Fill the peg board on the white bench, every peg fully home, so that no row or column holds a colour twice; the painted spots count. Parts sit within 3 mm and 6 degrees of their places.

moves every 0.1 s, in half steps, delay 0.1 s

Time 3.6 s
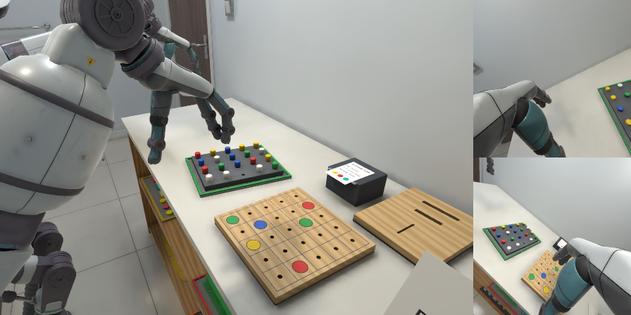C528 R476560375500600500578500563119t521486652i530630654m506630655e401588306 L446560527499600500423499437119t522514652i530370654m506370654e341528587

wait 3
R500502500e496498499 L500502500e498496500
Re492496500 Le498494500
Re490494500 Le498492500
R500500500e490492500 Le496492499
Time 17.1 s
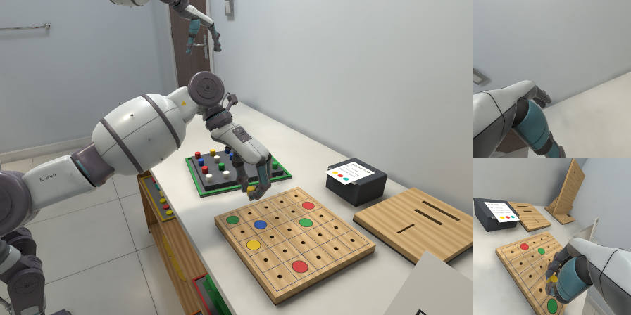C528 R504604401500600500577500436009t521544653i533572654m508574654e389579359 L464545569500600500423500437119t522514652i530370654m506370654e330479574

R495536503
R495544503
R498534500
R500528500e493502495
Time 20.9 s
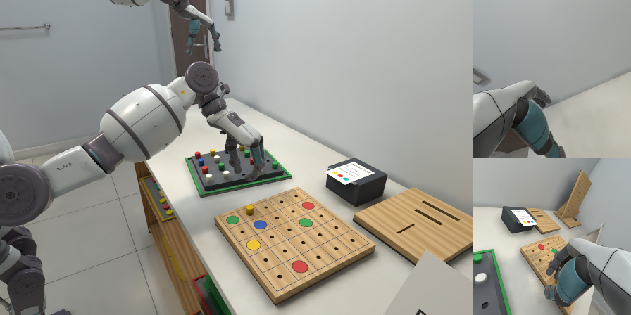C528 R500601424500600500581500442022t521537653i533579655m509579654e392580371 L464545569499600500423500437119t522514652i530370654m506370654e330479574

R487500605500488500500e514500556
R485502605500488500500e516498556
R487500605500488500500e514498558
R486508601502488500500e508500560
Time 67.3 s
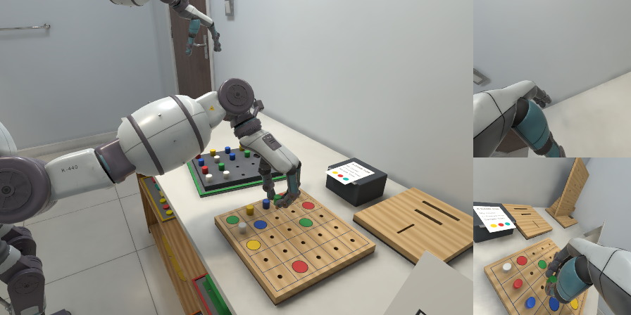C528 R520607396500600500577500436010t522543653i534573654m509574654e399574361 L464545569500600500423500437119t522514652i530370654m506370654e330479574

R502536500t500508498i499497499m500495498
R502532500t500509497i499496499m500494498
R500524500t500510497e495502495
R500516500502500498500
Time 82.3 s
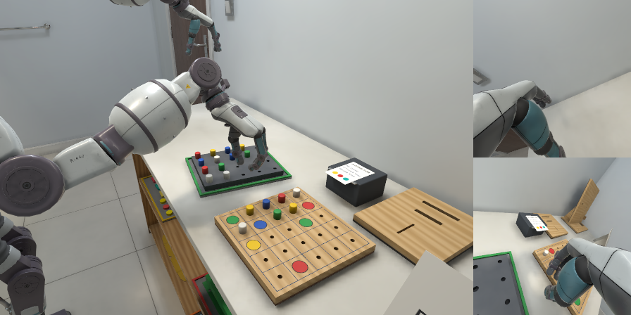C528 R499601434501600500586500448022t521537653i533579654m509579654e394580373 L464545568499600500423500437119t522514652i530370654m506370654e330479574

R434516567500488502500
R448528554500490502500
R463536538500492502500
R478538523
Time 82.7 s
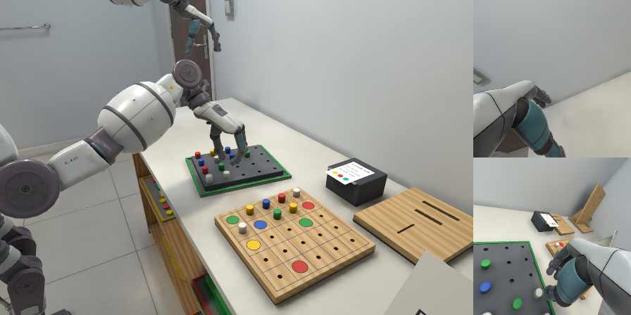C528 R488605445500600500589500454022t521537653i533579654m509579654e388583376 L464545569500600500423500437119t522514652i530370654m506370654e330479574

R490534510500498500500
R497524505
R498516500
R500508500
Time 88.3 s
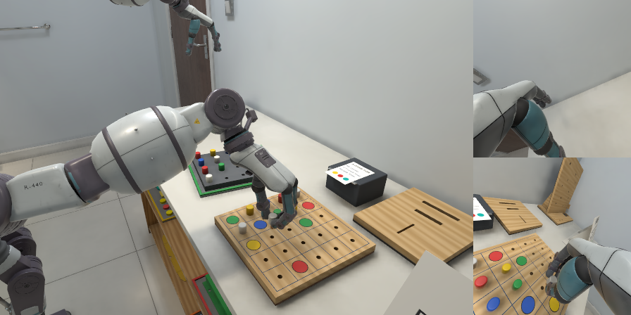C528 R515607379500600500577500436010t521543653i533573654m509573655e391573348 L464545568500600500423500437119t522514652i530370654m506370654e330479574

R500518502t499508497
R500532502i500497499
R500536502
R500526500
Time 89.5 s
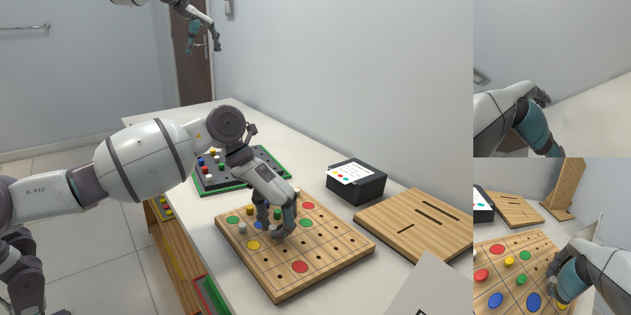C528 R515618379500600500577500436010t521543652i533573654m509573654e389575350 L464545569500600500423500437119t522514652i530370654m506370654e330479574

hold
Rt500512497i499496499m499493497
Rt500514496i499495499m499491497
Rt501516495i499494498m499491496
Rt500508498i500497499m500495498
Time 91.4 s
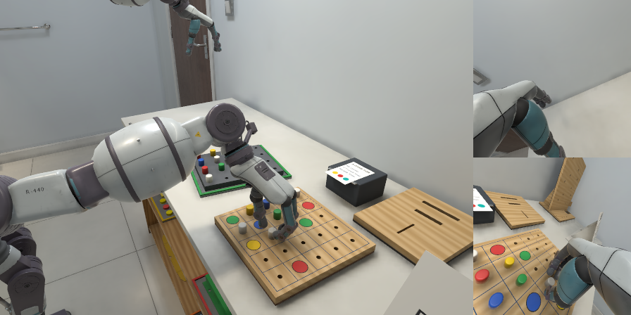C528 R515612380501600500577500436024t521535653i533580654m509579654e390574349 L464545569500600500423500437119t522514652i530370654m506370654e330479574

R475438538500498502500t500501501i500499501m500500501
R464450561500494502500t500504500i500500501m500499500
R453466579500490502500t500498501m500502501
R445484591500490502500m500501500e488516521
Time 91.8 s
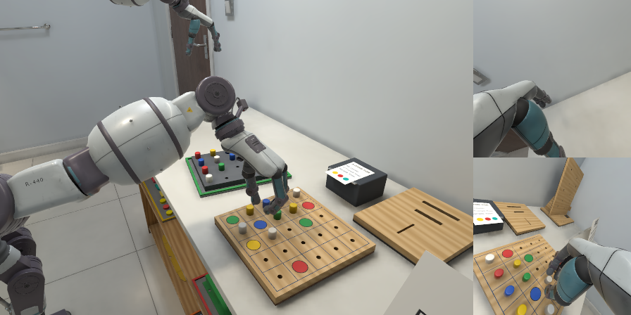C528 R508601391500600500579500439020t521539653i533579655m509578654e390575351 L464545569499600500423500437119t522514652i530370654m506370654e330479574

R442496596500490500500
R442500596500488500500
R442502596500488502500
R444500595500490502500
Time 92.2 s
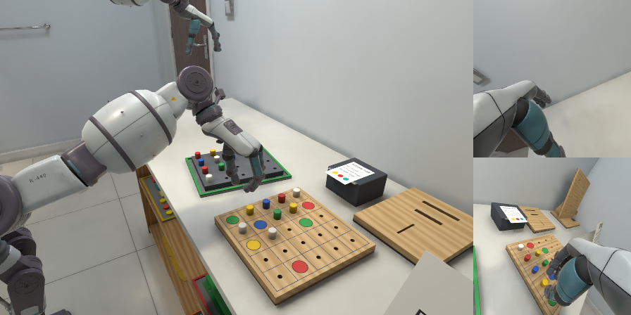C528 R497601410501600500584499445022t521537653i533579655m509579654e386579356 L464545568499600500423500437119t522514652i530370654m506370654e330479574

R444500595500490502500e493516536
R442500596500490502500e493514534
R442500594500488502500
R442500596500488502500
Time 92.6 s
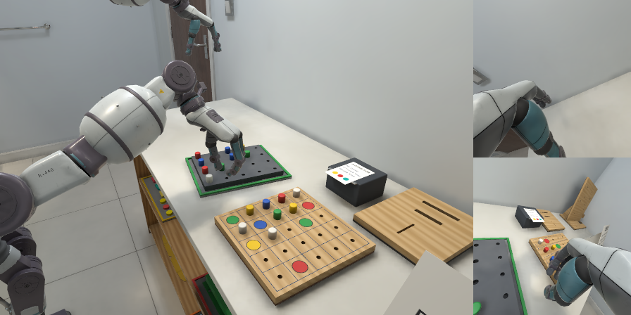C528 R485601429500600500587500451022t521537653i533579655m509579654e385583364 L464545569500600500423500437119t522514652i530370654m506370654e330479574

R444502593500490500500
R445508591500490500500e491516545
R450514584500490502500e491514537
R459522568500490502500
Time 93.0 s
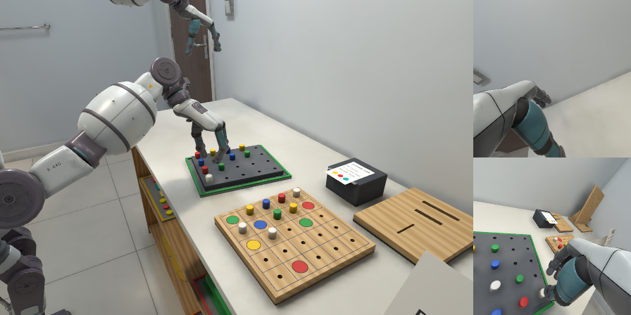C528 R474602447500600500591500458022t521537653i533579655m509579654e383586373 L464545569499600500423500437119t522514652i530370654m506370654e330479574

R470532551502492502500
R482538530
R491536514500498500500
R497526505
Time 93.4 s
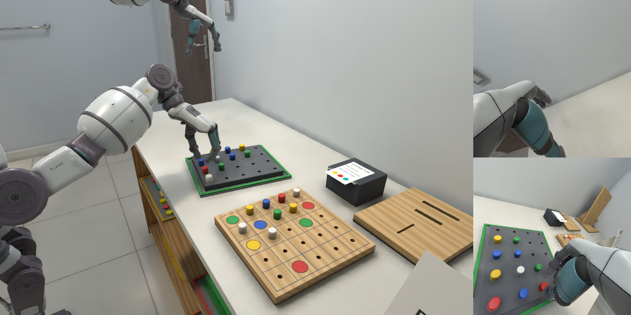C528 R470608455500600500592500461022t521537653i533579655m509579654e379588376 L464545568500600500423500437119t522514652i530370654m506370654e330479574

R498516500
R500508500
hold
hold
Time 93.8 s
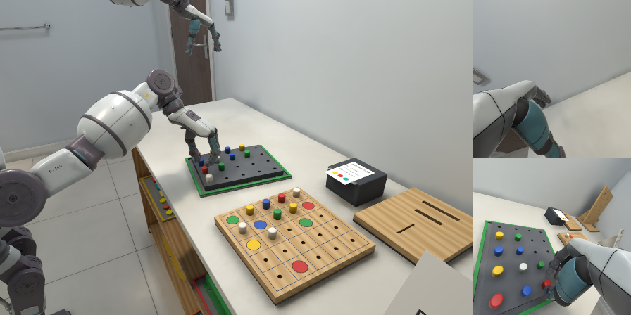C528 R469611455500600500592500461022t521537653i533579655m509579654e379588376 L464545569500600500423500437119t522514652i530370654m506370654e330479574

hold
R502518500
R504534499
R502538500
R500528500
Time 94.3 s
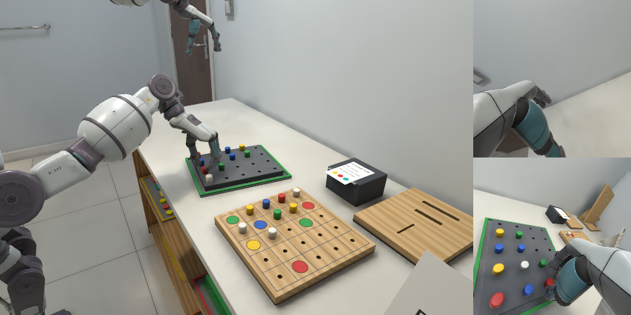C528 R470616455500600500592500461022t521537653i533579655m509579654e377589376 L464545569500600500423500437119t522514652i530370654m506370654e330479574

R500516500
R500510498
hold
R500502500
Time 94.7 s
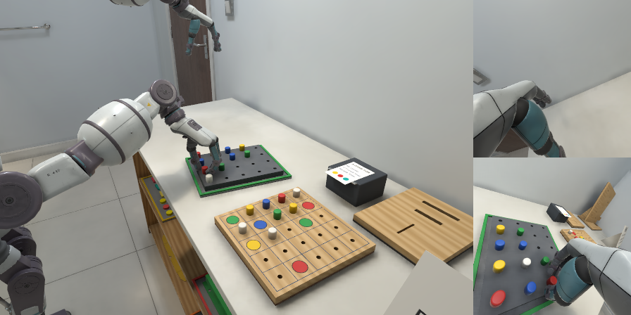C528 R470618455500600500592500461022t521537653i533579655m509579654e376589376 L464545569500600500423500437119t522514652i530370654m506370654e330479574

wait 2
Rt500504500i500496500m500497500
Rt500506500i500494500m500495500
Ri500494500
Rt500501500i500498500m500499500
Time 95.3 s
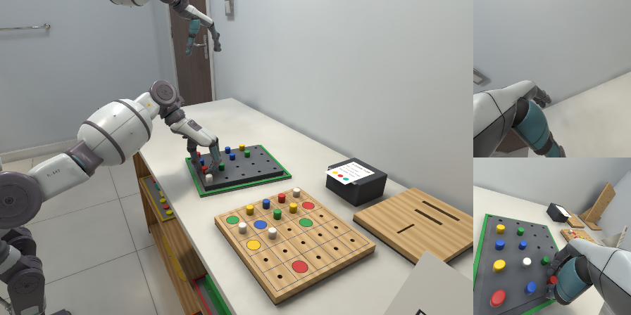C528 R470618455500600500592500461014t522541653i533575655m509576655e376589376 L464545569500600500423500437119t522514652i530370654m506370654e330479574

Rt500508497i500496498m500497498
Rt501516495i499493497m500493497
R500494500t501516495i499493497
R500484500t502516495i499493498m499492497e509494496
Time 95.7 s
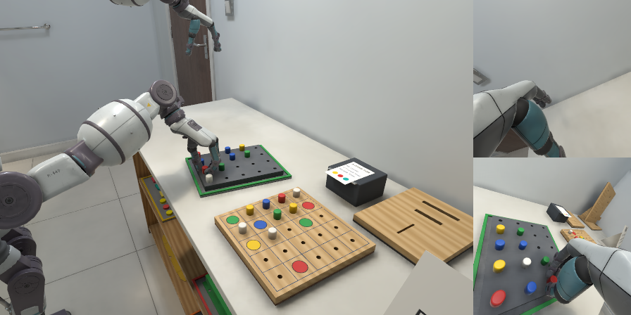C528 R470618455500600500592500461010t522544653i534572654m509575654e376589376 L464545569500600500423500437119t522514652i530370654m506370654e330479574

R500468500
R500456498t501515495
R504446491t501513496
R516438480500502500500t501512496i498494498
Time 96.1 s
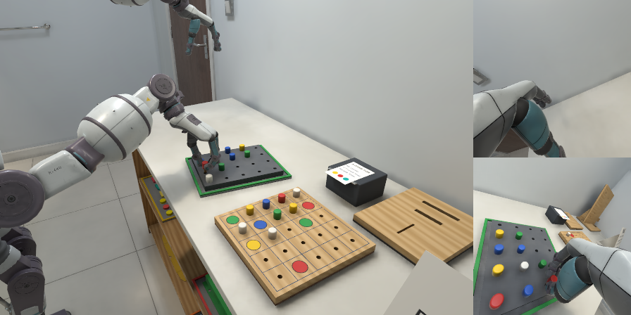C528 R470611455500600500592500461008t522545652i534572654m508575654e379588375 L464545569500600500423500437119t522514652i530370654m506370654e330479574

R535442460500506500500i498495498
R552460436500510502500t501511496m501493497e532482475
R567478417500510502500
R573492409500510500500
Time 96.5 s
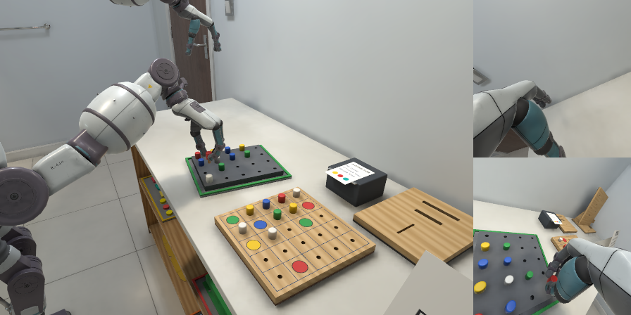C528 R478601445500600501590500457009t522544652i533572654m509575654e385584371 L464545569500600500423500437119t522514652i530370654m506370654e330479574

R574498411500510500500
R572500412500512500500t501513496e521480465
R572498412500512498500i499494498m499492497e525478464
R572500412500510498500e524476467
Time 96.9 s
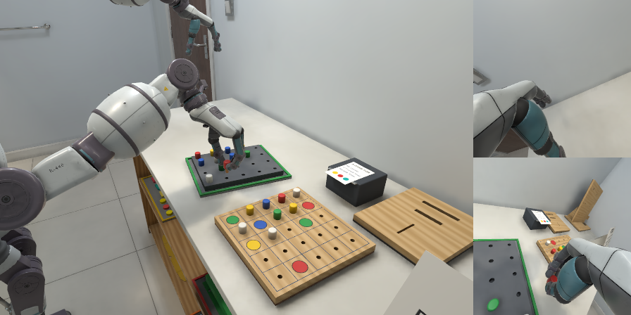C528 R492601427499600501587501450009t522544652i533572654m509575654e389580364 L464545569500600500423500437119t522514652i530370654m506370654e330479574

R572502412500510500500e523478471
R574498411500510498500
R571500410500512498500
R571500410498510498500
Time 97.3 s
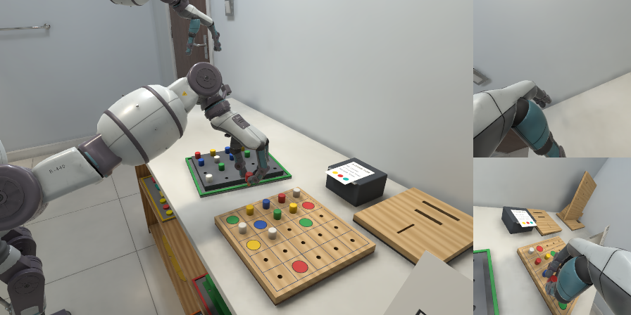C528 R507601409499600501583501444008t522544652i534572654m508575654e394576359 L464545568500600500423500437119t522514652i530370654m506370654e330479574

R570500416500510498500
R565504421500510498500e529474484
R556510433500510498500e524478487
R544514446500508498500e518482490
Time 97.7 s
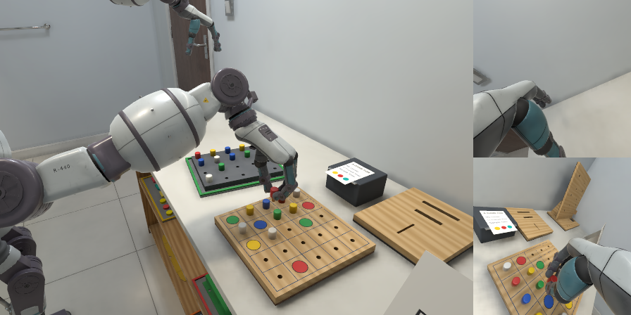C528 R521602392499600501579501438008t522544652i534572654m508575654e400571356 L464545569500600500423500437119t522514652i530370654m506370654e330479574

R531518463500506498500
R516522478
R507522493
R502518498
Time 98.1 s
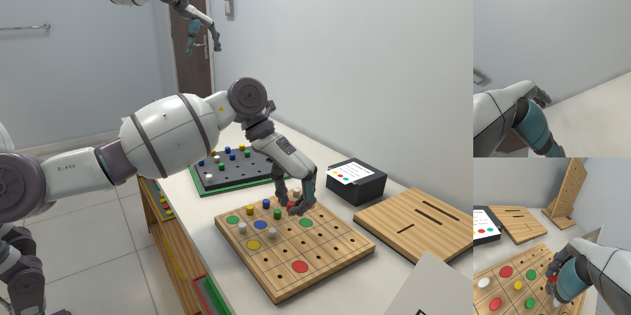C528 R526605385499600501577501436008t522544652i534572654m508575654e401570356 L464545569500600500423500437119t522514652i530370654m506370654e330479574

hold
R498504500
hold
hold
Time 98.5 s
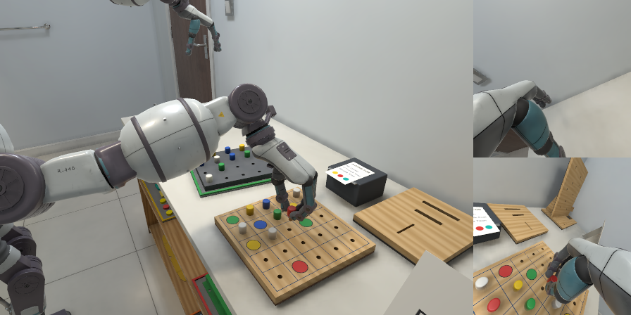C528 R527607385500600500577500436008t522544652i534572654m508575654e401570356 L464545569500600500423500437119t522514652i530370654m506370654e330479574

Rt500512496m500492496
R500504500
R500518502
R500532502
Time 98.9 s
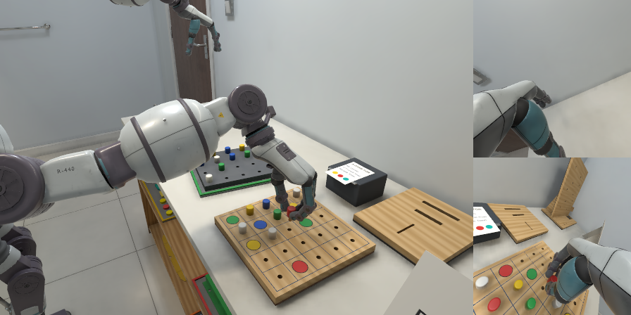C528 R527608385500600500577500436008t522544652i534571654m508575654e401570356 L464545569500600500423500437119t522514652i530370654m506370654e330479574

R498534502
R500528500t500513496
R500518502
R500514502
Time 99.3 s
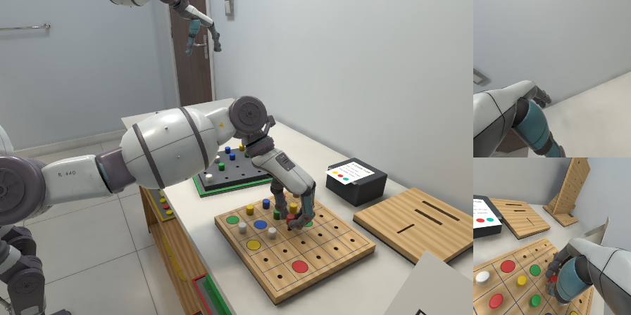C528 R527614386500600500577500436008t522544652i534571654m508575654e400571358 L464545569500600500423500437119t522514652i530370654m506370654e330479574

hold
hold
R500504500
hold
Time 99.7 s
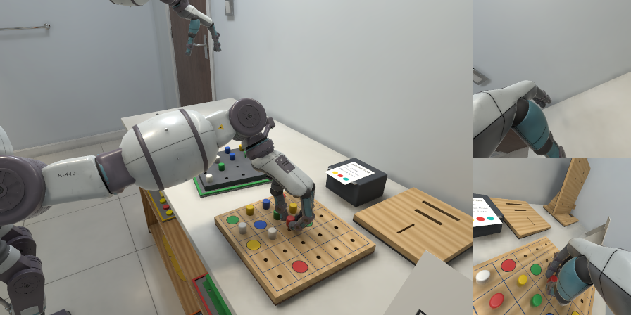C528 R526615386500600500577500436008t522544652i534571654m508575654e399572358 L464545569500600500423500437119t522514652i530370654m506370654e330479574

hold
R500512500
R500524500
R500522500
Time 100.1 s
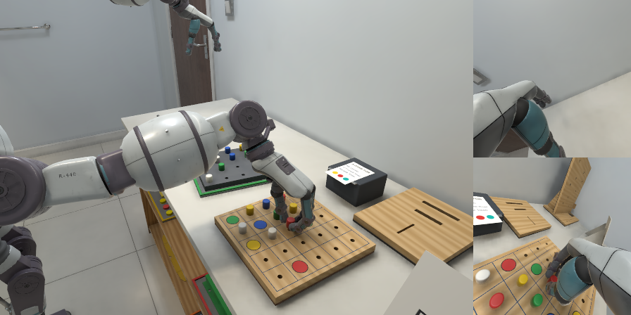C528 R526617386500600500577500436008t522544652i534571654m508575654e399572358 L464545569500600500423500437119t522514652i530370654m506370654e330479574

hold
R500504500
hold
hold
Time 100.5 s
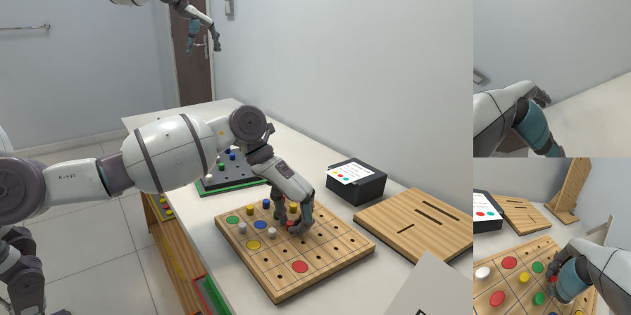C528 R526618386500600500577500436008t522544652i534571654m508574653e399572358 L464545569500600500423500437119t522514652i530370654m506370654e330479574

Rt500507498i499497499m500496498
Rt499500500i500499500m500499500
Rt500499500i500501500m500501500
hold
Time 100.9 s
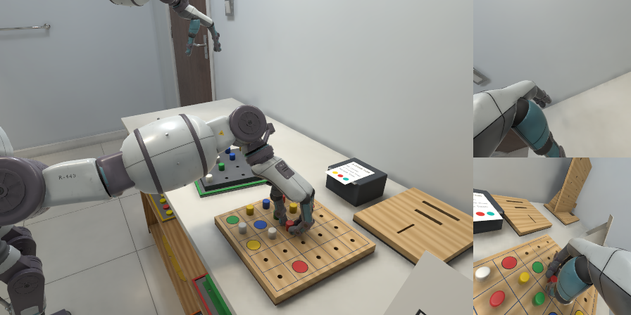C528 R526618386500600500577500436011t521542653i534572654m508575654e399572358 L464545569500600500423500437119t522514652i530370654m506370654e330479574

Rt500499500i500502500m500501500
Rm500501500
Rt500497500i500503500m500503500
Ri500503500m500503500
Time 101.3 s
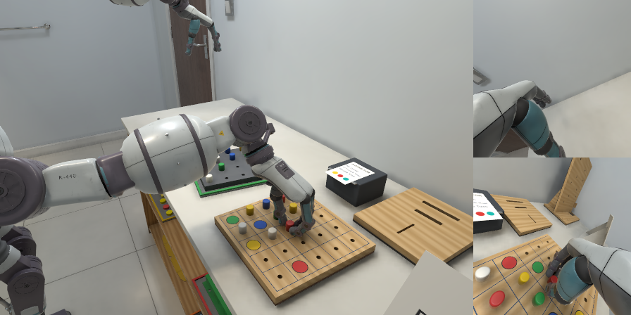C528 R527618386500600500577500436013t521542652i534574654m508577654e399572358 L464545569500600500423500437119t522514652i530370654m506370654e330479574

Rt500496500i500503500m500503500
Rm500500499
R500494500t501497500m500498500
R500480500m500497500
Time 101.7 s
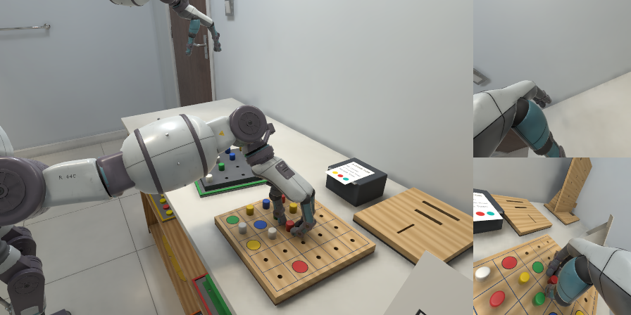C528 R526618386500600500577500436018t521539652i534576654m508579653e399572358 L464545569500600500423500437119t522514652i530370654m506370654e330479574

R498460502i500502500m500499500
R495442507t500499501m501500501
R486436519i500502501m501501501
R472436541500496500500m501501501e504498497
